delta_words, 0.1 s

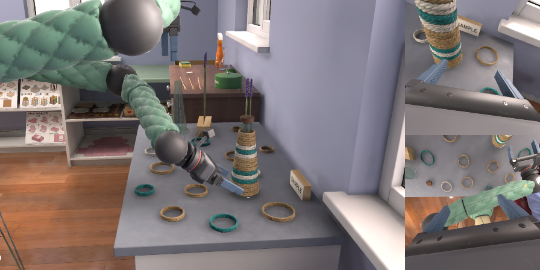R -104 161 1227, 0 100 0, 31 0 -95, 110. L 83 484 988, 79 58 23, 27 1 -96, 110. Base. Camera 574, 0 33 94, 100 0 0

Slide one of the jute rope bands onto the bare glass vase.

R right 0 L right 43 down 12 near 33 tipaway 0 B500500500
